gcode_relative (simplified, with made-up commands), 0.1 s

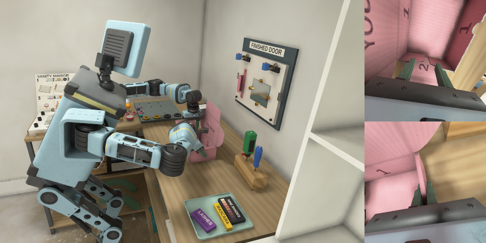R 593 -89 860, 57 5 -82, 9 -100 0, 9. L 573 115 903, 0 -1 -100, -100 -9 0, 51. Base. Camera 237 -1100 1549, 20 88 -43, 98 -20 4

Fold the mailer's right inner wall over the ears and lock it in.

T1 G91 G1 X0.0 Y0.1 Z-4.0 A0.0 B0.0 C0.0 S6.8
T2 G91 G1 X0.0 Y0.0 Z0.0 A0.0 B0.0 C0.0 S52.7
